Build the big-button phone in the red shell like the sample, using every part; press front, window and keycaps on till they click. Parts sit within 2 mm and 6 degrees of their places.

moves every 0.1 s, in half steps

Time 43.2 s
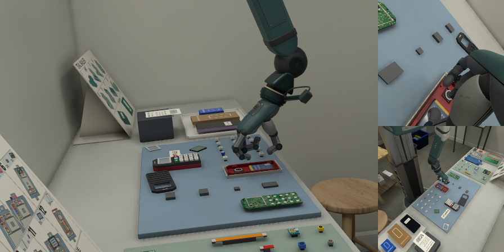C515 R533594521509600503402509481023t516520606i517573607m506543574e533454527

R483496403478506507500t500500499i500500501
R484500399473508506500t500498500i500502500m500500501
R484500399472510504500
R485500397473508503500i500501500
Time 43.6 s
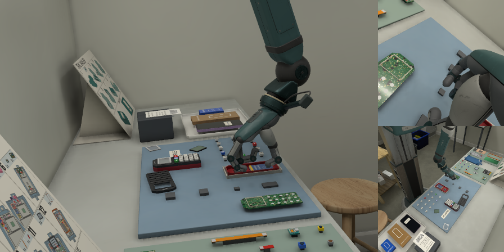C515 R529594499505598483401502486025t516519606i517574607m506543574e537456511

R484504399472508501500
R485516413475510501500
R490530434480508501500
R495534463489504501500
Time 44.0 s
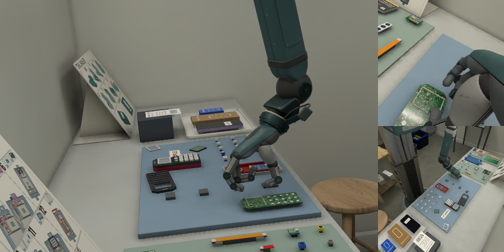C515 R526598482503595468400500491025t516519606i517575608m506543574e543462500

R499528486
R500516497
R500504500500500500500
hold
R500500500
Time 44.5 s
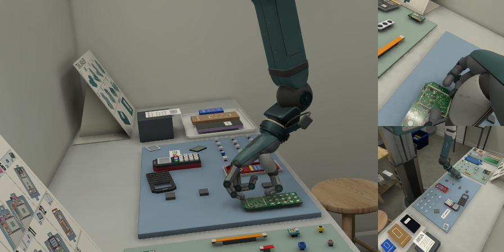C515 R526602480503594466400500492025t516519606i517575608m506543574e544466499

R500502500
R501510499
R501516499
hold
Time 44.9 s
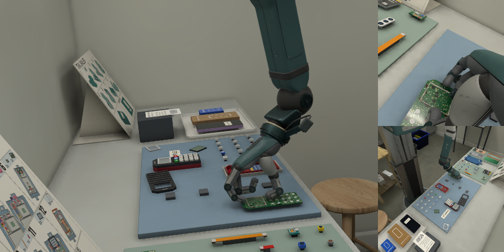C515 R526604480503594466400500491025t516519606i517575607m506543574e544468499

hold
Rt500505500i500495500
hold
Rt500504500
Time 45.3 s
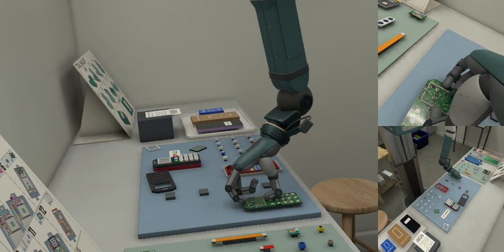C515 R526604480503594466400500491019t517522606i517571607m506543574e544468499

Ri500497500
R500502500
Rt500503500i500500501
Rt499500500i500498500
Rt500502500i501496499m500500497
Rt500505498i501493497
Rm500500497
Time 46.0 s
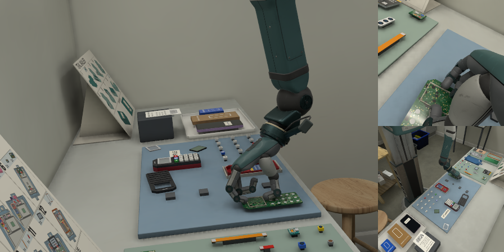C515 R526604480503594466400500491018t517524606i517569608m506543572e544468499

Rt500507498i501492497m500500497
R501502499501498501500m500500497
R500502497504492501500m500500497
R500502497511486502500m500500497
R500502494516480503500
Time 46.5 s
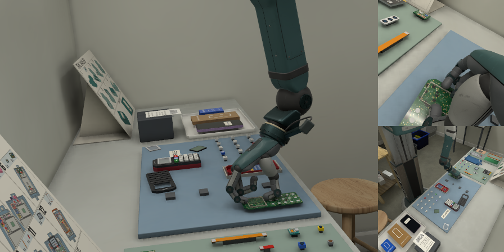C515 R526604480503595469401499488018t518524606i517569608m506543568e545467499

R501502493519478503500m500500497
R501502493519476503500
R501502493517476505500m500500497
R503502494516476506500
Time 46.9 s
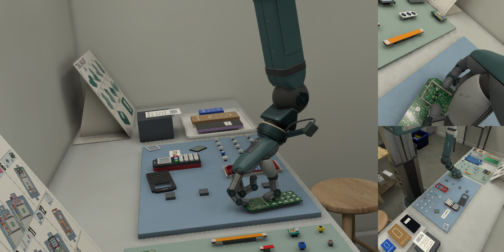C515 R526604479505598482404500471018t518524606i517569608m506543565e545465497

R503502494512482505500
R501502496509488502500m500501499
R500500497
hold
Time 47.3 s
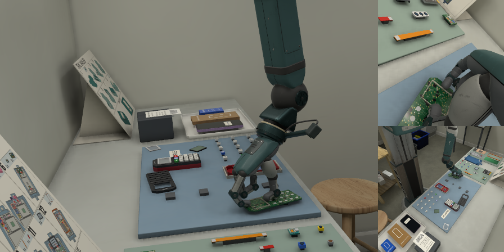C515 R526604478504599491409500460018t518524606i517569608m506544563e545464496

R500498500t499505498m500501499
R501494501i501493498
R500484503t499502499i501496499
R500472508m500500501
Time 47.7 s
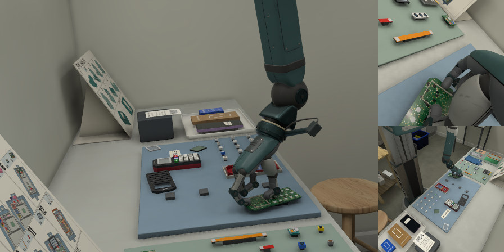C515 R526602478504599491409500460018t517524606i517569608m506545562e545462496

R499462531501504501500m500499502
R497460557503508503500
R494472581506512503500
R492488598506516503500t500503499i501495498
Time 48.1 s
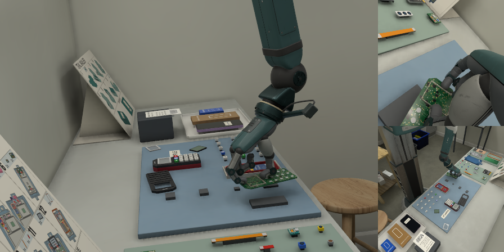C515 R526594490502600493406499465018t517524606i517569608m506544564e541455503

R491498605507518501500t500504499i501494498
R491500608509518502500i501493498m500501499
R491500611509520502500t500506498
R492504609507520501500i500492497
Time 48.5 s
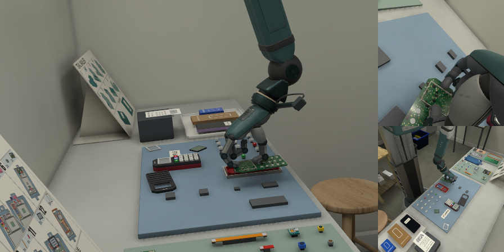C515 R524594513500600498402499478018t517523607i518569608m506545563e535455519

R492514598507518501500t500507497
R494524581507514501500i501492497
R494528551504510501500
R498528526t500506497i501493497m500500499
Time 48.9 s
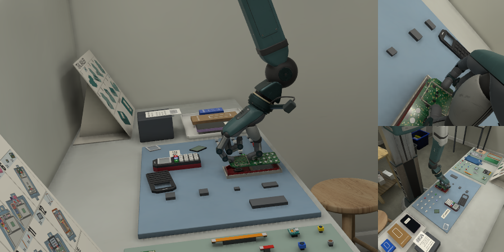C515 R523599529499600502401500489018t517523607i517569608m506545563e533460533

R499516510t500505498i501494498
Rt500503498i501496498
R499500501m500500501
Rm500499502
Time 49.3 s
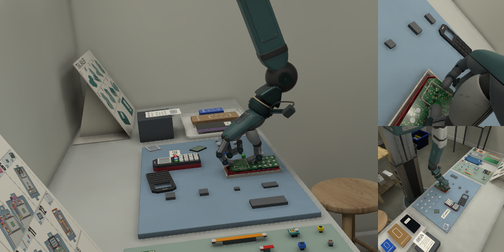C515 R523601530499600503401499490018t517524607i517569608m506545563e533462535

hold
R494502500500500497500
R489502501
R491504498499502499500
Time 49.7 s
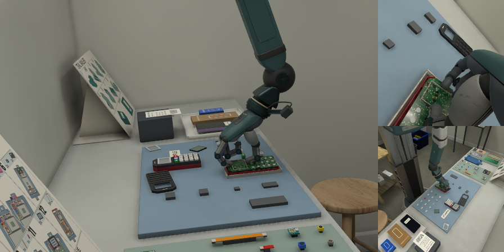C515 R522601530500600503401501490018t517524607i517569608m506544564e533462535

R497506497
R501508499
R501508499
hold
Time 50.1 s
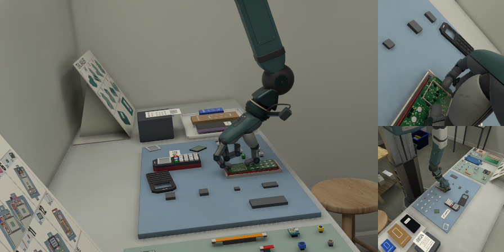C515 R521603530500600502400501491018t517524607i517569608m506544564e533463534

Rm500500501
Rt500504498i500495499m500501500
Rt500505498i500494499m500501499
hold
Rt500506498i501493499
Rt500507497i501492498m500500499
Rt500504499i500496499
Rt500501500i500499500m500500501
Rt500498500i500502500m500500501
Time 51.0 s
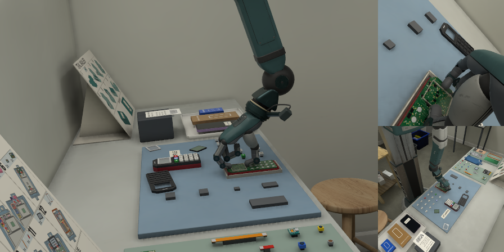C515 R521603530500600502400500491018t517524607i517569607m506545563e533463534

Rt500497500i500503500
hold
hold
R501498501
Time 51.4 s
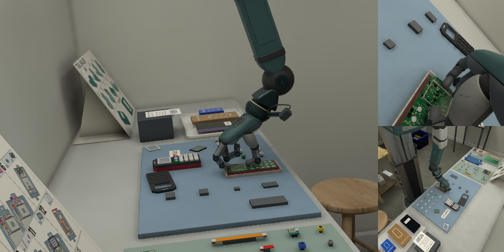C515 R521603530500600502400501491022t517521607i517571607m506545564e533463534

R501492501i499502501
R499486501
R500482500m500499502
R500484500m500499505
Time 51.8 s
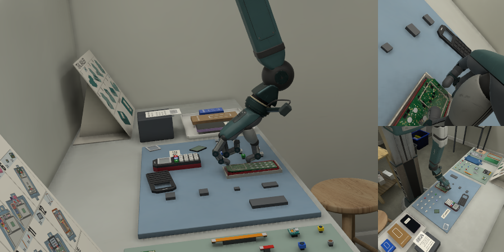C515 R521600530500600502400501491023t517521607i516573608m506544565e533461534

R500492500m500499507
Rm500499507
Rm500500505
Rm500500503
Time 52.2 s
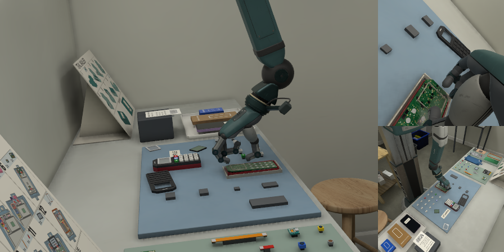C515 R521599530501600502400501491022t517521607i516573608m506544573e533460534

Rt500506500i501495500m500500502
hold
Ri501495500
Ri500497500
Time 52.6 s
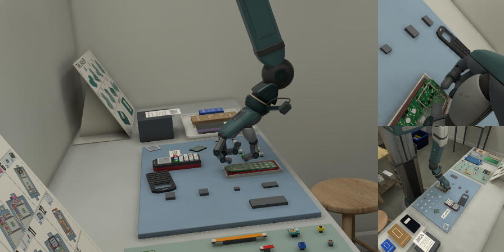C515 R521599530501600502400501491015t517526607i517568608m506543574e533460534

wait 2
Rt500499499i500497499m500500499
Rt500501500i500499500m500501500
R506500500t500501499i500498499m500500499
R517500502t500501500i500501500m500500501
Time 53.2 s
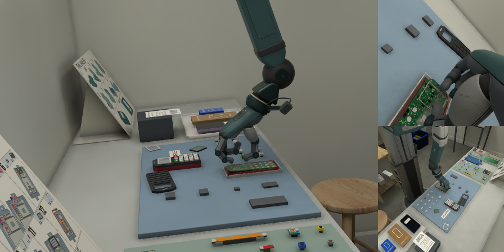C515 R522599530501600502400501491012t517528606i517565607m506544574e533460534

R534500504499502501500
R553502505497504503500
R554508506496504504500
R534518504
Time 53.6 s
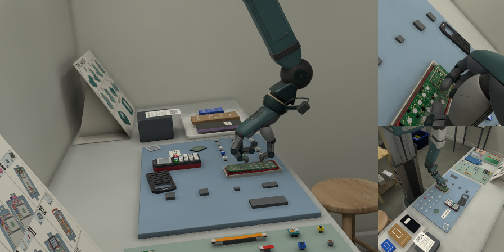C515 R532600531498600500400498493012t517528606i517566607m506543575e533464535

R517522502
R504518501500500500500
R501512501
hold
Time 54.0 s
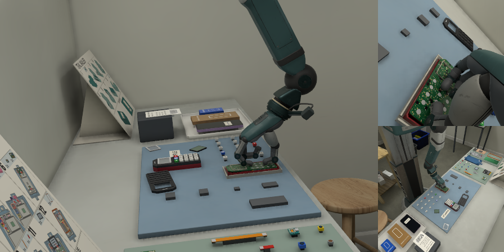C515 R533603531498600500400498493012t517528606i518566607m506543575e534468535

hold
R501506501503498500500i499501502
R503506503
hold
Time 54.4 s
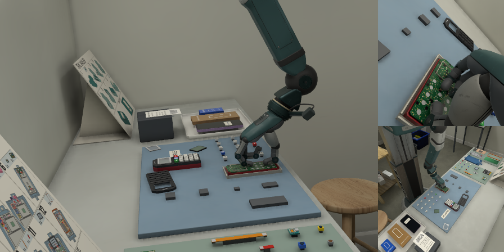C515 R534603531497600501400497492012t517528606i517566607m506543575e534468535

R501504501501498499500
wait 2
R500504500
hold
R503504500i499502502
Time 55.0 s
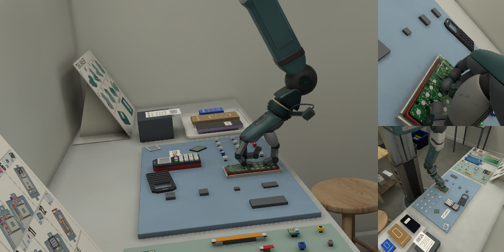C515 R534603531497600501400498492012t517528606i517566607m506543575e534468535

hold
R503504503
R502504504
R497504503
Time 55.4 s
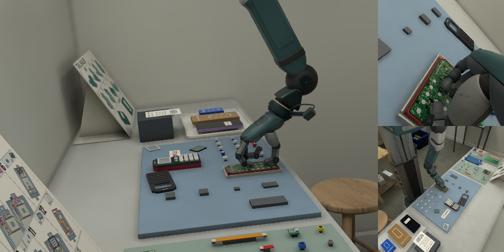C515 R534603531498600502400498492012t517528606i517567608m506543575e534468535

hold
R499498501
R500490500
R500482500
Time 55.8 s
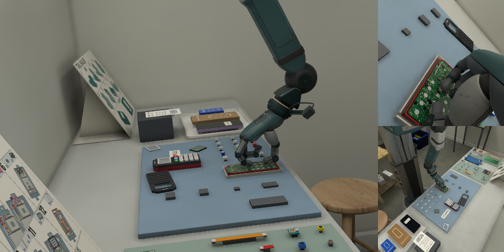C515 R534602531498600502400498492013t517528606i517568609m506543575e534467535

R500480500i500499499
hold
R500498500
hold
hold
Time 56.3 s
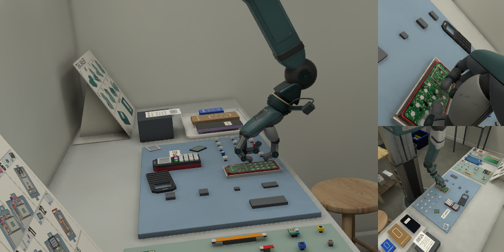C515 R534600531498600502400498492013t517527606i517567608m506543575e533465535

R497486503500502500500t499493501i499506500
R493474510497506500500
R483474525494516500500t500494500
R471480541493524502500t500498499i500502499
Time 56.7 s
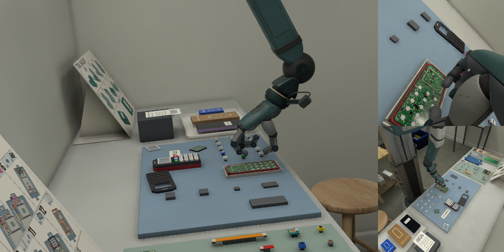C515 R532596534498600500400498498022t516521607i516573608m506543575e533460538

R462488554492528500500
R455494562490532502500
R455498564489534503500
R454500569489534503500
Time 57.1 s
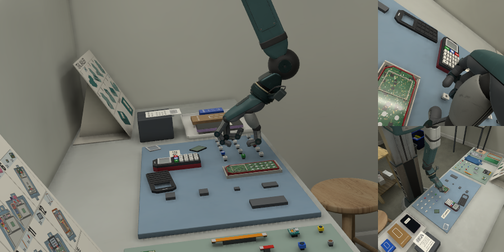C515 R523594546496600493402497521022t516521606i517573607m506543575e533457550

R451500572489534503500
R450500573489534503500
R447500576487534505500
R448500577487534505500
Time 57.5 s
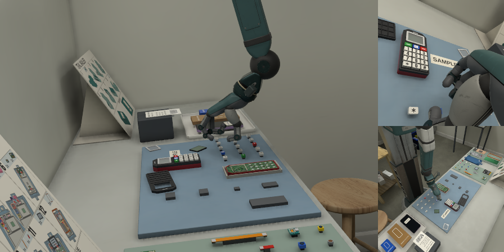C515 R511594561490598485411498546022t516521606i517573607m506543575e535456562

R447502579489532506500
R447506579489530506500
R454522572489528506500
R464538557492522506500
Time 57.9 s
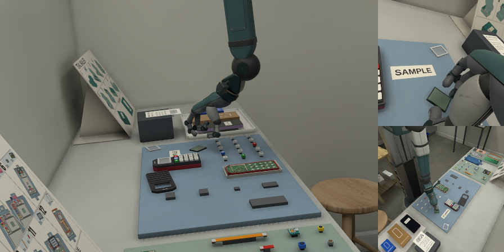C515 R500596577481596479425500566022t516521606i517573607m506543575e538459570

R479540535497512503500
R494532516499504501500
R500518506
hold
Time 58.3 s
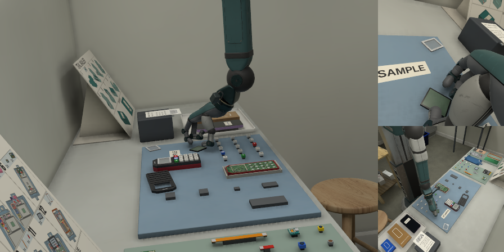C515 R497603582479595478428500570022t516521606i517573607m506543575e540467572

R501500501
hold
hold
R503510500
R507518498499502501500
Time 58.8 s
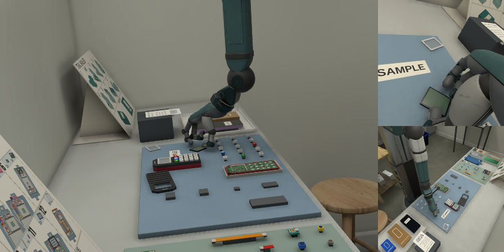C515 R497604582479595479428500570022t516521606i517573607m506543575e540468572

R504514498
hold
R500500500
hold
Rt501505500i501495500
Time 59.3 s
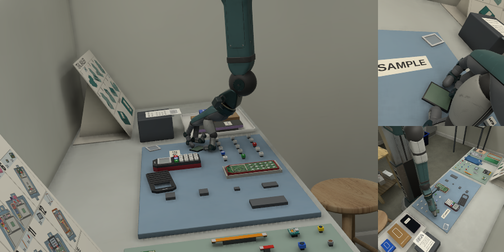C515 R498606582478595478429500571022t516521606i517573607m506543575e541470572

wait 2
Ri500496500
Ri500496500
Rt500498500i500499500
Rt499500499i500498499m500500498
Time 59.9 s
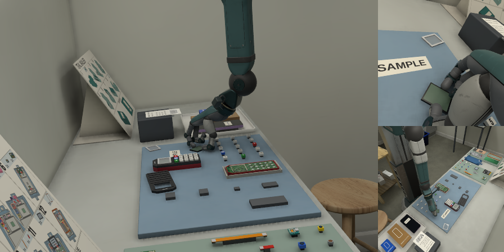C515 R498606582478595478429500571016t517524606i517567608m506543575e541470572

Rt500503499i501496498m500500497
Rt500504499m500500497
R500500500503496497500t500505499i501494498m500500497
R500500500505492494500t500503499i500495499m500500497
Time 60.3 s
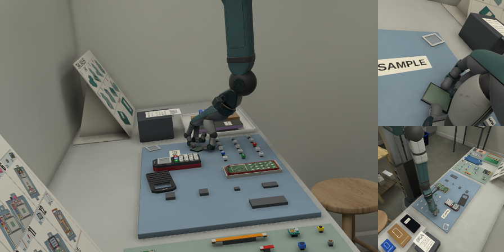C515 R498606582479595479428500570016t517525606i518567607m506543571e541469572

R497500500510486492500t500501499i500497499m500500497
R499500499511482491500m500500497
R499500499515478489500m500500497
R500500500516476488500
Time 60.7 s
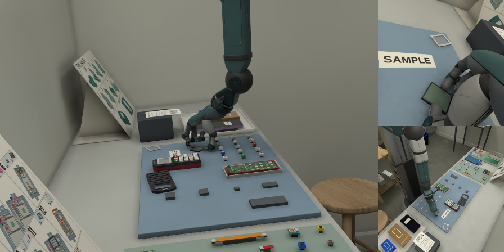C515 R498606582488598485420499559016t518525606i517567607m506544567e540468572

R499500499515474489500
R499500499517474491500
R497500500515474492500
R497500500515476492500
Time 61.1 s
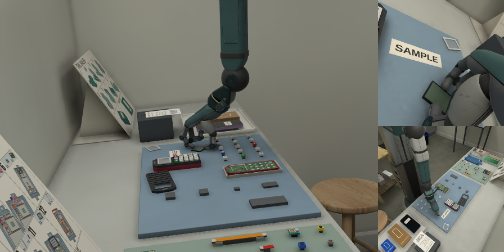C515 R498606582497600496410500543016t518525606i517567607m506544566e539467571

R499500499511482494500
R500500497507490498500
R501498499503494500500
R500498500501498499500
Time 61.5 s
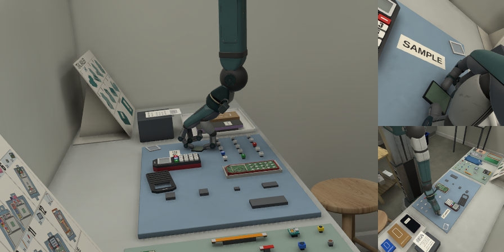C515 R498606582500600502406500534016t518525606i517567607m506544566e539466570

R500496500
R500494500
R500484500
R501474496
